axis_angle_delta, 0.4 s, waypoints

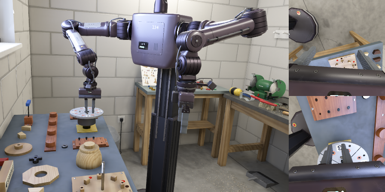R 345 -203 138, 0 0 -100, 75 -66 0, 22. L 439 380 253, 0 0 -100, 84 54 1, 110. Base. Camera 1192 745 552, -79 -56 -25, -59 80 7

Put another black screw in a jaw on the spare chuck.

right position: 4.2 7.7 -5.9; rotation: -0.01 -0.01 -1.00 10.1
left position: 0.0 0.1 0.0; rotation: -0.99 -0.09 0.05 0.1
base: 0.0 0.0 0.0
